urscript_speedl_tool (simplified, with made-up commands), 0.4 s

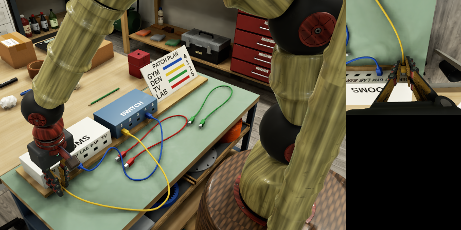R -298 631 527, -12 99 10, -60 0 -80, 13. Base. Camera 670, 0 60 80, 100 0 0

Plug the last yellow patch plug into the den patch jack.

speedl(in_tool([-0.003, -0.002, -0.004, 0.01, 0.13, 0.00]), a=5)
rq_move(255)
set_base([0.000, 0.000, 0.000])
